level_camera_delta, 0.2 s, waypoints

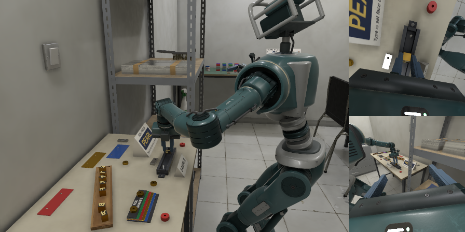R 349 248 1508, -77 7 -63, -63 -26 74, 110. L -30 479 1025, 4 95 31, 99 0 -15, 20. Base. Camera 534, 0 31 95, 100 1 0

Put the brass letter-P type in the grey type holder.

R500501500 L503501512450500508489 B500500500
